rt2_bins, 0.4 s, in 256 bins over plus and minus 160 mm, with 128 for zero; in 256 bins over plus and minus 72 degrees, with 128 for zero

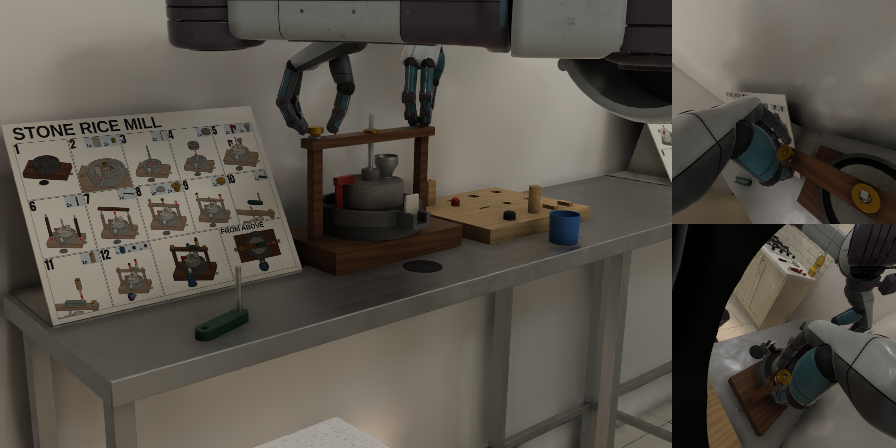R 739 -131 239, 0 1 -100, -51 86 1, 30, tips 21 33 153, 34 83 154, 9 83 155. L 735 119 244, 1 1 -100, -62 -78 -2, 30, tips 21 -33 153, 34 -83 155, 9 -83 155. Base. Camera -373 957 419, 76 -60 -25, -62 -78 0

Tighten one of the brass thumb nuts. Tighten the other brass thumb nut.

0 128 128 128 128 128 128 203 129 131 128 128 126 128 128 124 127 128 128 128 128 128 128 205 128 125 129 128 131 128 128 131 128 128 128 128
